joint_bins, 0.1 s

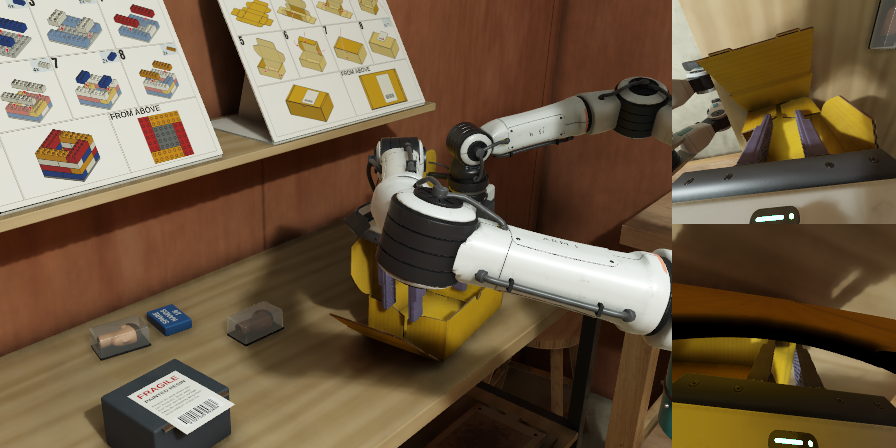R joints 105 9 -111 70 -73 83 -130, 533 -68 41, 2 -11 -99, 12 -99 11, 28. L joints 107 40 -103 94 106 -75 142, 511 151 79, 8 -20 -98, 100 2 8, 40. Torso joints 330. Base. Camera -82 975 618, 62 -69 -37, -74 -67 1

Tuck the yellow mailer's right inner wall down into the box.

127 137 132 133 130 123 125 36 128 128 128 129 128 128 129 81 128 128 128 128
